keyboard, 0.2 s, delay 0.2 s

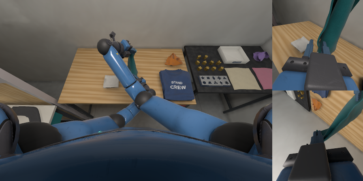R -18 485 535, 58 60 56, -62 76 -18, 3. L -35 713 489, -61 17 77, 78 0 62, 30. Base. Head 0 63. Camera 1742, 0 89 46, 100 0 0

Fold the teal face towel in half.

R> x3
